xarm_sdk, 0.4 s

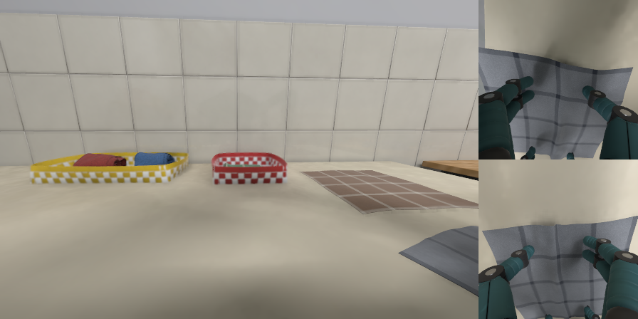R 275 -445 806, -2 -2 -100, -99 -13 2, 73, tips 0 -46 146, 12 45 147, -12 45 146. L 237 -273 806, 1 1 -100, 97 25 1, 74, tips 0 46 146, 12 -45 147, -12 -45 146. Base. Head -3 12. Camera 185 -5 933, 98 -5 -21, -5 -100 0
right.set_servo_cartesian([275.1, -444.6, 805.9, 178.9, -0.8, -82.3])
right.set_gripper_position(494)
right.move_thumb(0.0, -45.5, 145.7)
right.move_index(11.5, 44.9, 146.6)
right.move_middle(-11.5, 44.9, 146.4)
left.set_servo_cartesian([237.4, -272.9, 806.4, 179.6, -0.3, 104.6])
left.set_gripper_position(496)
left.move_thumb(0.0, 45.8, 145.7)
left.move_index(11.5, -44.8, 146.7)
left.move_middle(-11.5, -44.7, 146.4)
base.move(0.0, 0.0, 0.0)
head.move(-2.9, 12.1)

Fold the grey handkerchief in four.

right.set_servo_cartesian([274.7, -444.5, 804.1, 178.9, -0.8, -81.5])
right.set_gripper_position(498)
right.move_thumb(0.0, -45.8, 145.7)
right.move_index(11.5, 45.3, 146.6)
right.move_middle(-11.5, 45.2, 146.4)
left.set_servo_cartesian([235.9, -273.7, 805.9, 179.7, -0.2, 105.6])
left.set_gripper_position(499)
left.move_index(11.5, -45.2, 146.7)
left.move_middle(-11.5, -45.1, 146.4)
base.move(0.1, 0.1, 0.0)
